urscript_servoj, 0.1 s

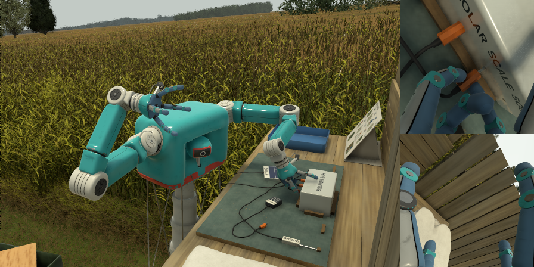R joints 32 78 52 137 -94 89 -61, 316 -372 498, 97 23 -7, 24 -95 18, 126, tips 0 -73 123, 72 0 123, 0 72 123, -72 0 123. L joints 86 41 -84 106 -117 91 114, 500 159 66, 41 26 -87, 76 43 49, 67, tips 0 98 106, 11 0 124, 0 17 79, -11 0 123. Torso joints 449. Base. Camera 1024 -1123 783, -60 73 -33, 77 63 0
servoj([0.5626, 1.3575, 0.9158, 2.3939, -1.6481, 1.5502, -1.0704]) # right
rq_move(0) # right
set_thumb([0.000, -0.073, 0.123]) # right
set_index([0.072, 0.000, 0.123]) # right
set_middle([0.000, 0.072, 0.123]) # right
set_ring([-0.072, 0.000, 0.123]) # right
servoj([1.5018, 0.7229, -1.4580, 1.8519, -2.0487, 1.5880, 1.9866]) # left
rq_move(119) # left
set_thumb([0.000, 0.098, 0.106]) # left
set_index([0.011, 0.000, 0.124]) # left
set_middle([0.000, 0.017, 0.079]) # left
set_ring([-0.011, 0.000, 0.123]) # left
set_torso([0.449])
set_base([0.000, 0.000, 0.0000])

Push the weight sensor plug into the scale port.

servoj([1.5014, 0.7188, -1.4608, 1.8473, -2.0596, 1.5893, 1.9976]) # left
rq_move(118) # left
set_thumb([0.000, 0.098, 0.105]) # left
set_index([-0.004, -0.001, 0.115]) # left
set_ring([0.004, 0.000, 0.114]) # left
set_base([0.000, 0.000, 0.0001])
